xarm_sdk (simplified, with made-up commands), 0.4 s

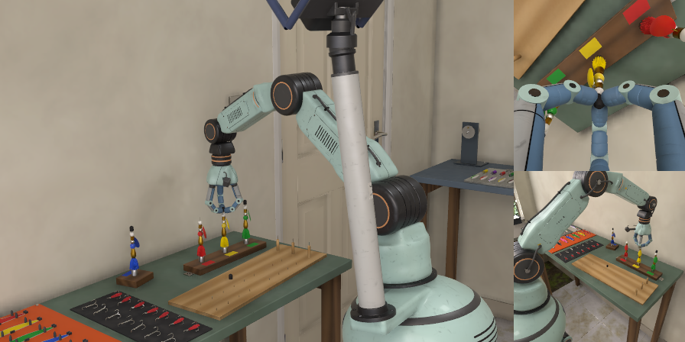R 581 -101 145, 0 1 -100, 93 36 0, 6, tips 0 -11 132, 9 6 131, -9 6 131. Base. Camera -676 1250 679, 62 -75 -22, -77 -63 -2
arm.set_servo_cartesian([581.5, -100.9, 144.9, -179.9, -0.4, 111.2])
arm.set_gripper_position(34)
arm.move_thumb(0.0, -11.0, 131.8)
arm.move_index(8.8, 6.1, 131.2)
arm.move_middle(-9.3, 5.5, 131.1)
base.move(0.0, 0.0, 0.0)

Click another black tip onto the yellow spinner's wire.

arm.set_servo_cartesian([581.3, -100.9, 144.5, -179.9, -0.4, 111.3])
arm.set_gripper_position(128)
arm.move_thumb(0.0, -19.0, 132.8)
arm.move_index(16.2, 10.1, 132.3)
arm.move_middle(-17.1, 9.5, 132.2)
